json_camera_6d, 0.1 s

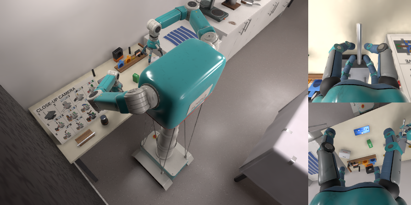R -9 -334 1317, -4 56 82, -95 -27 14, 126, tips 0 -73 123, 72 0 123, 0 72 123, -72 0 123. L -283 -61 1460, -3 56 83, 1 83 -56, 33, tips 0 23 123, 23 0 123, 0 -23 123, -23 0 123. Base. Camera 2064, 4 -56 -83
{"right": {"position": [-0.009, -0.334, 1.317], "rotation": [-0.295, 0.782, -0.549, -0.955, -0.266, 0.135], "gripper": 0.126, "thumb": [0.000, -0.073, 0.123], "index": [0.072, 0.000, 0.123], "middle": [0.000, 0.072, 0.123], "ring": [-0.072, 0.000, 0.123]}, "left": {"position": [-0.283, -0.061, 1.460], "rotation": [0.999, 0.014, 0.032, 0.007, 0.828, -0.561], "gripper": 0.033, "thumb": [0.000, 0.023, 0.123], "index": [0.023, 0.000, 0.123], "middle": [0.000, -0.023, 0.123], "ring": [-0.023, 0.000, 0.123]}, "base": [0.000, 0.000, 0.000]}

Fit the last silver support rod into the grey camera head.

{"right": {"position": [-0.009, -0.334, 1.318], "rotation": [-0.295, 0.782, -0.549, -0.955, -0.266, 0.135], "gripper": 0.126, "thumb": [0.000, -0.073, 0.123], "index": [0.072, 0.000, 0.123], "middle": [0.000, 0.072, 0.123], "ring": [-0.072, 0.000, 0.123]}, "left": {"position": [-0.283, -0.068, 1.451], "rotation": [0.999, 0.014, 0.032, 0.007, 0.828, -0.561], "gripper": 0.040, "thumb": [0.000, 0.028, 0.123], "index": [0.028, 0.000, 0.123], "middle": [0.000, -0.028, 0.123], "ring": [-0.028, 0.000, 0.123]}, "base": [0.000, 0.000, 0.000]}
